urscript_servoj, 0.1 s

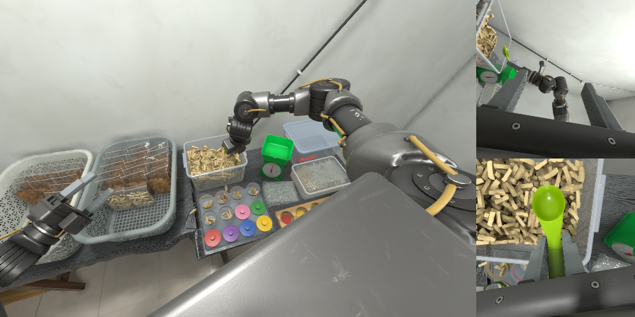R joints 73 39 -92 94 -67 -28 -43, 578 -282 220, 31 -1 -95, 4 -100 3, 19. L joints 10 21 10 115 -66 3 134, 512 166 411, 50 -86 0, 0 0 100, 75. Torso joints 899. Base. Head -30 52. Camera 115 -37 838, 53 -31 -79, -50 -87 0
servoj([1.2815, 0.6842, -1.6028, 1.6455, -1.1733, -0.4935, -0.7448]) # right
rq_move(211) # right
servoj([0.1827, 0.3700, 0.1694, 2.0157, -1.1453, 0.0563, 2.3307]) # left
rq_move(82) # left
set_torso([0.899])
set_base([0.000, 0.000, 0.0000])
set_head([-0.5249, 0.9063])

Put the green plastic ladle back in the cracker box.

servoj([1.2115, 0.7864, -1.5896, 1.6942, -0.9471, -0.4726, -1.0388]) # right
rq_move(229) # right
servoj([0.1832, 0.3693, 0.1687, 2.0183, -1.1453, 0.0537, 2.3324]) # left
set_base([0.000, 0.000, -0.0001])
